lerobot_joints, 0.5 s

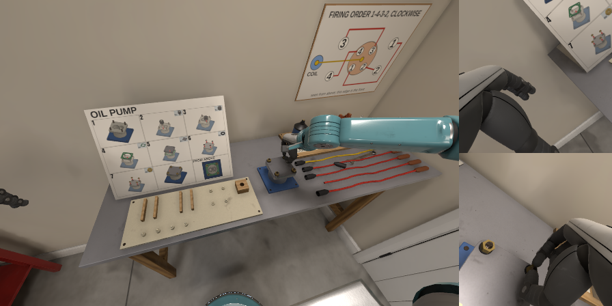R joints 107 69 -111 121 47 -64 78, 508 -324 61, 0 0 -100, 98 -22 0, 2, tips 18 34 106, 18 57 108, 7 44 63. L joints 50 111 -45 134 76 -46 40, 398 410 151, 0 0 -100, -100 0 0, 96, tips 15 12 123, 21 -106 124, 4 -106 125. Torso joints 254. Base. Head -14 44. Camera 169 -20 481, 69 -18 -70, -25 -97 0
{"right_j1.pos": 106.6, "right_j2.pos": 68.7, "right_j3.pos": -111.2, "right_j4.pos": 120.9, "right_j5.pos": 47.2, "right_j6.pos": -64.1, "right_j7.pos": 78.4, "right_grip.pos": 2, "right_thumb_x.pos": 18.1, "right_thumb_y.pos": 33.9, "right_thumb_z.pos": 106.3, "right_index_x.pos": 18.5, "right_index_y.pos": 57.5, "right_index_z.pos": 108.3, "right_middle_x.pos": 6.6, "right_middle_y.pos": 44.4, "right_middle_z.pos": 62.7, "left_j1.pos": 49.9, "left_j2.pos": 110.7, "left_j3.pos": -44.6, "left_j4.pos": 133.6, "left_j5.pos": 76.2, "left_j6.pos": -46.2, "left_j7.pos": 40.2, "left_grip.pos": 100, "left_thumb_x.pos": 15.2, "left_thumb_y.pos": 12.0, "left_thumb_z.pos": 123.1, "left_index_x.pos": 21.2, "left_index_y.pos": -105.7, "left_index_z.pos": 124.2, "left_middle_x.pos": 4.1, "left_middle_y.pos": -106.2, "left_middle_z.pos": 125.3, "t1.pos": 253.7, "forward.pos": 0.0, "left.pos": 0.0, "turn_left.pos": 0.0, "pan.pos": -14.2, "tilt.pos": 44.4}

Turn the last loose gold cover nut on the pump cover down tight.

{"right_j1.pos": 102.6, "right_j2.pos": 46.9, "right_j3.pos": -105.6, "right_j4.pos": 106.1, "right_j5.pos": 63.7, "right_j6.pos": -104.3, "right_j7.pos": 138.4, "right_grip.pos": 0, "right_thumb_x.pos": 18.8, "right_thumb_y.pos": 44.8, "right_thumb_z.pos": 100.7, "right_index_x.pos": 20.4, "right_index_y.pos": 45.8, "right_index_z.pos": 101.6, "right_middle_x.pos": 6.6, "right_middle_y.pos": 44.4, "right_middle_z.pos": 62.6, "left_j1.pos": 50.0, "left_j2.pos": 110.9, "left_j3.pos": -44.4, "left_j4.pos": 133.7, "left_j5.pos": 76.6, "left_j6.pos": -46.3, "left_j7.pos": 40.1, "left_grip.pos": 100, "left_thumb_x.pos": 15.2, "left_thumb_y.pos": 12.0, "left_thumb_z.pos": 123.1, "left_index_x.pos": 21.2, "left_index_y.pos": -105.7, "left_index_z.pos": 124.2, "left_middle_x.pos": 4.1, "left_middle_y.pos": -106.2, "left_middle_z.pos": 125.3, "t1.pos": 252.6, "forward.pos": 0.0, "left.pos": 0.0, "turn_left.pos": 0.0, "pan.pos": -14.2, "tilt.pos": 44.4}
